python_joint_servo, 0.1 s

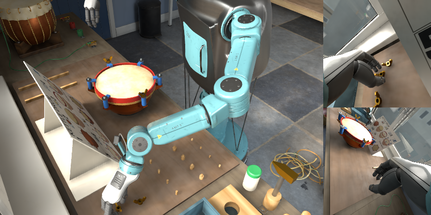R joints 95 77 -67 107 106 -70 -23, 502 -330 211, 0 0 -100, 62 78 0, 26, tips 15 26 125, 24 67 126, 6 67 125. L joints 91 52 -92 61 58 -51 55, 675 493 30, 0 0 -100, -85 -53 0, 26, tips 15 -26 124, 24 -68 126, 6 -68 125. Torso joints 188. Base. Camera 727 934 790, -30 -68 -67, -91 41 -1
right.servo_j([1.657, 1.348, -1.170, 1.864, 1.854, -1.214, -0.398])
right.gripper.move(0.026)
right.move_thumb(0.015, 0.026, 0.125)
right.move_index(0.024, 0.067, 0.126)
right.move_middle(0.006, 0.067, 0.125)
left.servo_j([1.590, 0.915, -1.599, 1.062, 1.017, -0.884, 0.965])
left.gripper.move(0.026)
left.move_thumb(0.015, -0.026, 0.124)
left.move_index(0.024, -0.068, 0.126)
left.move_middle(0.006, -0.068, 0.125)
torso.move(0.188)
base.move(0.000, 0.000, 0.000)

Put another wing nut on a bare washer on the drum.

right.gripper.move(0.027)
right.move_thumb(0.015, 0.027, 0.125)
right.move_middle(0.005, 0.068, 0.126)
left.servo_j([1.575, 0.909, -1.598, 1.051, 1.011, -0.868, 0.970])
left.gripper.move(0.027)
left.move_thumb(0.016, -0.026, 0.124)
left.move_index(0.023, -0.068, 0.126)
